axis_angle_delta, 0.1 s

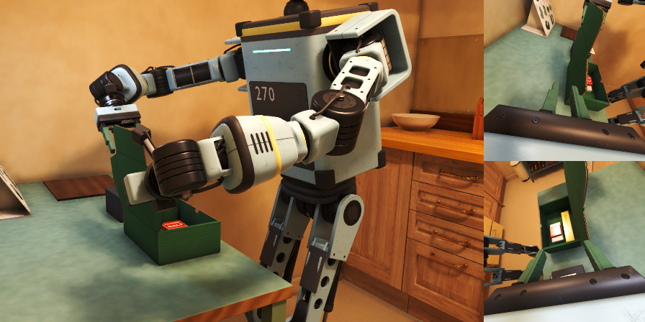R 478 -128 1016, -5 70 -71, 100 -1 -8, 74. L 566 231 977, -6 -90 -43, -100 2 10, 22. Base. Camera 849 1014 1205, -53 -83 -19, -84 54 2

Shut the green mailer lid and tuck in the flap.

right position: 2.5 0.5 0.7; rotation: 1.00 -0.02 -0.05 9.4
left position: 0.0 0.0 0.0; rotation: -0.01 -0.62 0.78 0.1
base: 0.0 0.0 0.0
